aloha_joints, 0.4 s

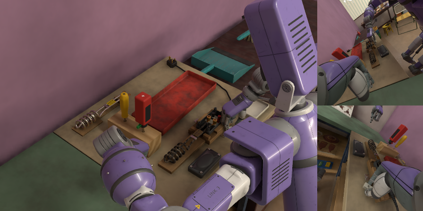R joints 126 65 -114 138 72 -38 9, 361 -99 866, 0 1 -100, 37 93 1, 4, tips 15 34 125, 15 62 127, 6 43 75, -10 40 66. L joints 109 106 -73 119 127 -73 -59, 329 359 982, 0 0 -100, -36 93 0, 0, tips 21 -44 80, 17 -46 124, 6 -44 75, -10 -40 66. Torso joints 372. Base. Camera -335 856 1926, 58 -50 -64, -64 -77 2
[1.902, 1.852, -1.269, 2.076, 2.211, -1.279, -1.026, 0.00, 0.021, -0.044, 0.080, 0.017, -0.046, 0.124, 0.006, -0.044, 0.075, -0.010, -0.040, 0.066, 2.195, 1.130, -1.984, 2.405, 1.255, -0.670, 0.154, 0.04, 0.015, 0.034, 0.125, 0.015, 0.062, 0.127, 0.006, 0.043, 0.075, -0.010, 0.040, 0.066, 0.372, 0.000, 0.000, 0.000]

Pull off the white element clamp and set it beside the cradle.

[1.903, 1.851, -1.268, 2.076, 2.210, -1.278, -1.025, 0.00, 0.021, -0.044, 0.080, 0.017, -0.047, 0.125, 0.006, -0.044, 0.075, -0.010, -0.040, 0.067, 2.193, 1.128, -1.987, 2.401, 1.257, -0.673, 0.150, 0.00, 0.016, 0.044, 0.121, 0.018, 0.047, 0.122, 0.006, 0.043, 0.072, -0.010, 0.040, 0.064, 0.372, 0.000, 0.000, 0.000]
